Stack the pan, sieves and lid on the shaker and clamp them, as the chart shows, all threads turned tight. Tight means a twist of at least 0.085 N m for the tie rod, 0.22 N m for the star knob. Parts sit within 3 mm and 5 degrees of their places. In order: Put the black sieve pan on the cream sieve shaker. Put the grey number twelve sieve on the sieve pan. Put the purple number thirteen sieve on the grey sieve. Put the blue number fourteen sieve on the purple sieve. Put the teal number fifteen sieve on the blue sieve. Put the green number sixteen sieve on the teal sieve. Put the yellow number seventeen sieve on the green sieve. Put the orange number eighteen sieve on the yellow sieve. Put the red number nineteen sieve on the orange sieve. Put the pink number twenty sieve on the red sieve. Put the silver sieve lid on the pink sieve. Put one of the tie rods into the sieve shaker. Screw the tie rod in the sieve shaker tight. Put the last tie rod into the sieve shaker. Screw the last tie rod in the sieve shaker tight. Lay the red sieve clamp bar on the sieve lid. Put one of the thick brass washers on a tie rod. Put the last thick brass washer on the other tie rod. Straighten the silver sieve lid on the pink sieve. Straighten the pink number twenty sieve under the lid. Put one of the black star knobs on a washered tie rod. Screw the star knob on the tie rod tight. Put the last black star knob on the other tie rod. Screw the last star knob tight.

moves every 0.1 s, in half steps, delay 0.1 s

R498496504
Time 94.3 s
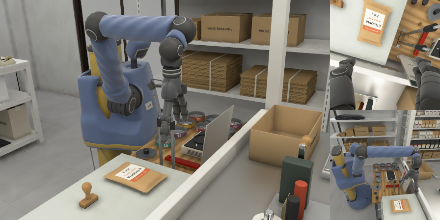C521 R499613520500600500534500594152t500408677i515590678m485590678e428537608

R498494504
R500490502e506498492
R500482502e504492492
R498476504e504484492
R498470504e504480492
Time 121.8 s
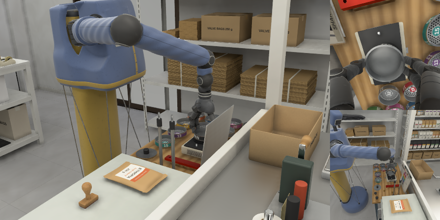C521 R539671628500600500435500576094t500440677i515556678m485556678e458537575

Rt500499500i500501500m500501500
R500500502t500498500i500502500m500502500
Rt500497500i500503500m500503500
Rt500496500i500504500m500504500
Ri500505500m500506500
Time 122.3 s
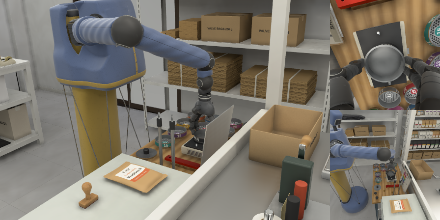C521 R539673628500600500435500576100t500436676i515559678m485559678e458538575

Rt500499500m500504500
Ri500502500
Rt500501500
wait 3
R500478504t500495500i500505500m500505500
R502458508500498500500
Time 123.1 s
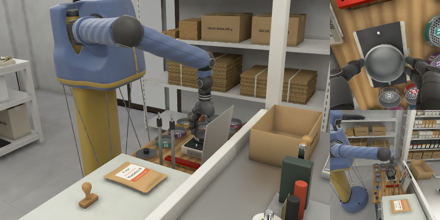C521 R539673628500600500435500576106t500435676i515563678m485563678e459538575

R514450520500486500500
R526456536500472500500m500502500
R546474558500456500500e556476540
R560498576500442500500
R570514586500434500500
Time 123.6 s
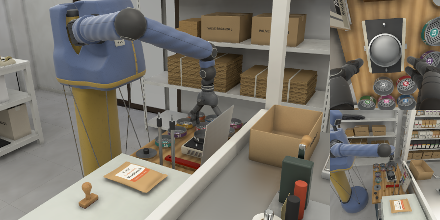C521 R545663636501600500421500561115t500430677i515568678m485568678e464531580

R572520586500432500500
R568526586500432500500e590504578
R566528584500434500500e584506578
R556530572500444498500
R542532556500458498500
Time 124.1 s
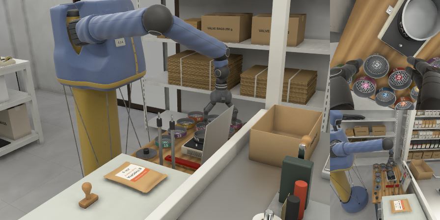C521 R564670658499600500400499502116t500430677i515568678m485568678e489532600

R526526534500472498500
R514516520500486498500
R506522510500494498500
R502530506
R500522504
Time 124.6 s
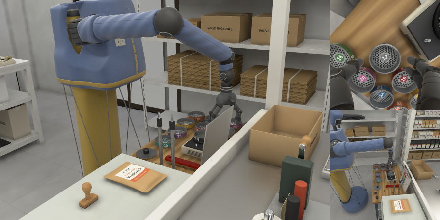C521 R571677667500600500402500478116t500430677i515568678m485568678e497536609

hold
hold
hold
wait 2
R500498500
hold
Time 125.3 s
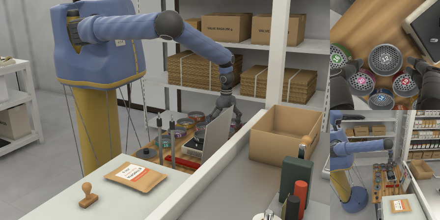C521 R571680667500600500402500478116t500430677i515568678m485568678e498538609

hold
hold
R498510502
R498522504
R500526504
